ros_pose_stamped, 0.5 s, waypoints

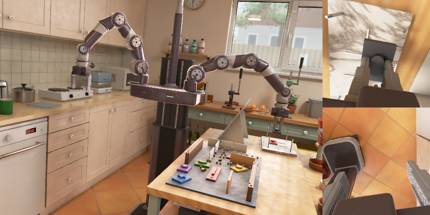R 321 -432 264, 0 0 -100, 0 -100 0, 94. L -101 686 139, 0 0 -100, 4 -100 0, 23. Base. Camera 1684 597 486, -92 -34 -18, -36 93 10
right_pose: {position: {x: 0.3207, y: -0.4316, z: 0.2636}, orientation: {x: 1.000, y: 0.000, z: 0.000, w: 0.001}}
right_gripper: {position: 0.0940}
left_pose: {position: {x: -0.1005, y: 0.6857, z: 0.1389}, orientation: {x: -1.000, y: -0.018, z: -0.002, w: 0.001}}
left_gripper: {position: 0.0227}
base: {forward: 0.0000, left: 0.0000, turn_left: 0.000}

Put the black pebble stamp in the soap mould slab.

right_pose: {position: {x: 0.3210, y: -0.4317, z: 0.2635}, orientation: {x: 1.000, y: 0.000, z: -0.001, w: 0.001}}
left_pose: {position: {x: -0.1007, y: 0.6845, z: 0.1042}, orientation: {x: -1.000, y: -0.018, z: -0.002, w: 0.001}}
left_gripper: {position: 0.0000}
